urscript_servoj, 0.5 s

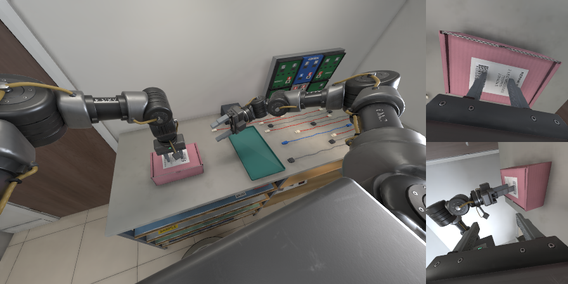R joints 92 59 -118 103 -3 48 -25, 487 -201 197, -9 96 -26, 2 -26 -97, 80. L joints 99 -4 -112 86 -68 7 -5, 518 -16 86, 7 -1 -100, 9 100 0, 47. Torso joints 752. Base. Camera 121 -30 605, 60 -25 -76, -39 -92 0
servoj([1.6125, 1.0352, -2.0649, 1.7953, -0.0465, 0.8464, -0.4375]) # right
rq_move(70) # right
servoj([1.7360, -0.0760, -1.9468, 1.4929, -1.1886, 0.1220, -0.0842]) # left
rq_move(146) # left
set_torso([0.752])
set_base([0.000, 0.000, 0.0000])

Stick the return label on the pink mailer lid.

servoj([1.6118, 1.0340, -2.0644, 1.7931, -0.0461, 0.8478, -0.4367]) # right
servoj([1.7486, -0.0741, -1.9368, 1.4979, -1.1987, 0.1342, -0.0824]) # left
rq_move(50) # left
